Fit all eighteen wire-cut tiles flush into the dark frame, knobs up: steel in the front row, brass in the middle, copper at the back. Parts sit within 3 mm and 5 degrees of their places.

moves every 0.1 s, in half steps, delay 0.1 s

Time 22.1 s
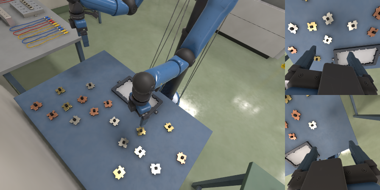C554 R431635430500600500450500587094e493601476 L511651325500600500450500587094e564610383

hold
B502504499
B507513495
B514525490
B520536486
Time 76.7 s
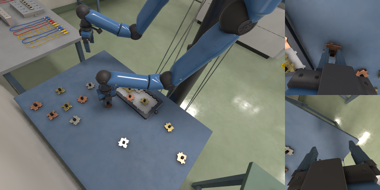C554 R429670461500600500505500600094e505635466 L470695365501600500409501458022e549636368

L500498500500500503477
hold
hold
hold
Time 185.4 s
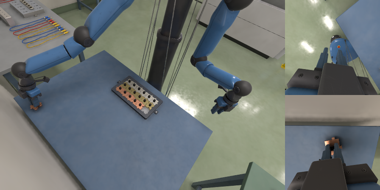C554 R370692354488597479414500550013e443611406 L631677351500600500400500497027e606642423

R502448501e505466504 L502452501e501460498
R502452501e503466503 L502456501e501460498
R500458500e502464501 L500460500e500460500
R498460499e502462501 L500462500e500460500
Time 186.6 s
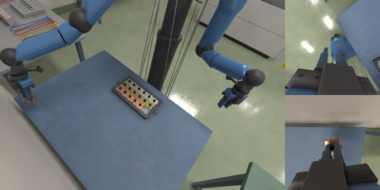C554 R371674354488597479414500550013e443592406 L631660351500600500400500497027e606623423

R556498501500504500500
R584500501499510502500
R601500500499516502500
R608502500500522500500
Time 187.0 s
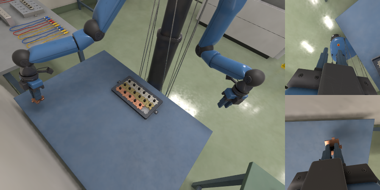C554 R384674354486597480417500555013e455604410 L631660351500600500400500497027e606623423

R608502500500530500500
R608504500500538500500
R605504501501542498500
R605502501500542497500
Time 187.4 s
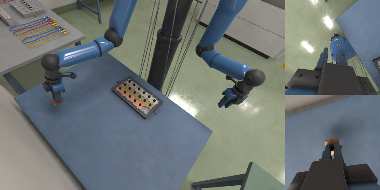C554 R409675355481597484433499574013e476617418 L631660351500600500400500497027e606623423

R607502502498542499500
R607502502500544500500
R608502500500544500500
R608504500500542500500
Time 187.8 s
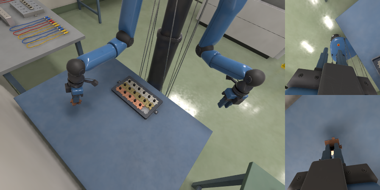C554 R432676355477597491461500592013e490621425 L631660351500600500400500497027e606623423

R607504502500542500500
R607502502500542500500
R608502500500542500500
R608504500500544497500
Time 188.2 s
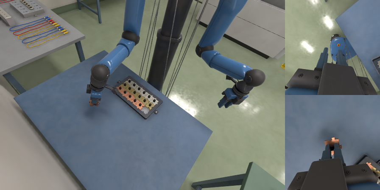C554 R456676356475597498493500600013e498623432 L631660351500600500400500497027e606623423

R608504500500544497500
R608502500500542500500
R610502502500542500500
R611502500500542497500
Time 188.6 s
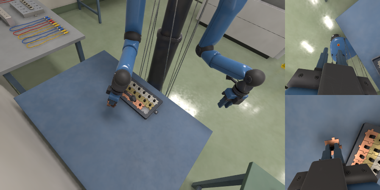C554 R477677356475597505522500598013e501623433 L631660351500600500400500497027e606623423

R611502500500542497500
R611504500500540500500
R611504497500536500500
R609504499500528497500
